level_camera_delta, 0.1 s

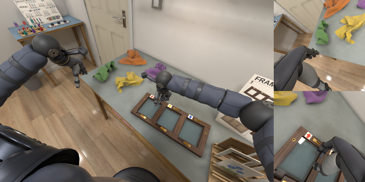R 119 545 385, -19 94 -28, 52 34 78, 20, tips 15 30 124, 23 64 126, 6 65 125, -10 40 66, -21 39 60. L -280 388 423, 1 99 -16, 6 -16 -99, 96, tips 15 12 123, 21 -106 124, 4 -106 125, -13 -107 122, -28 -104 102. Base. Camera 614, 0 75 66, 100 0 0

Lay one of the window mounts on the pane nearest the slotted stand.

R550467480507491496500t500500500i500500500m500500500r500500500l500500500 L501500500500500500500 B500500500
